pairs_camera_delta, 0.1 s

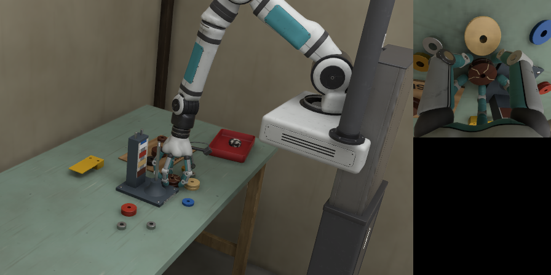R -114 135 1547, -19 94 27, -84 -1 -54, 65, tips 0 -41 147, 39 -12 147, 24 33 147, -24 33 147, -38 -12 147. Camera 789, 12 -90 -41

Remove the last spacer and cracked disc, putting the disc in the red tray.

position x=+0 y=+0 z=+0 rotation rx=+0.1 ry=-0.6 rz=-0.4 grip=-8 thumb thumb_x=+0 thumb_y=+5 thumb_z=+0 index index_x=-6 index_y=+2 index_z=+0 middle middle_x=-3 middle_y=-5 middle_z=+0 ring ring_x=+3 ring_y=-5 ring_z=+0 little little_x=+6 little_y=+2 little_z=+0
